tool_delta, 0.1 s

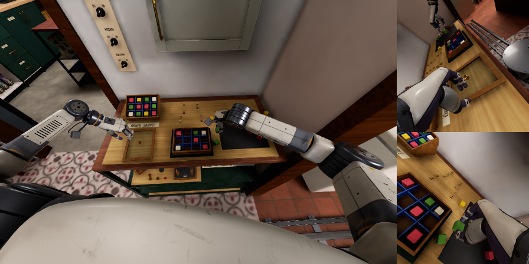R 102 538 410, 0 100 0, -21 0 98, 12, tips 15 27 124, 15 64 126, 6 44 68, -10 41 61, -21 40 55. L -379 574 373, 0 100 0, -99 0 -12, 25, tips 14 -27 124, 24 -67 125, 7 -67 126, -10 -40 66, -21 -39 60. Base. Camera 643, 0 81 58, 100 0 0

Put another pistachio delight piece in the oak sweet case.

R550492505500500512488t501508498i501493498m500500501r500500500l500500500 L500500500500500500501t500500500i500499500m500500500r500500499l500500500
